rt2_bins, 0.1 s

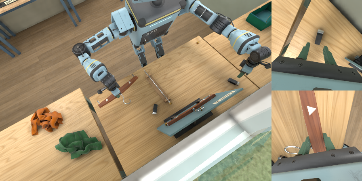R 400 -502 93, -2 1 -100, -98 -22 1, 41. L 691 317 115, -2 1 -100, 45 -89 -2, 44. Base. Camera 918 -468 1074, -43 9 -90, 44 89 -12

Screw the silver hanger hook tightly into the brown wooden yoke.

0 128 128 121 128 128 128 183 128 128 121 128 128 128 154 128 128 128
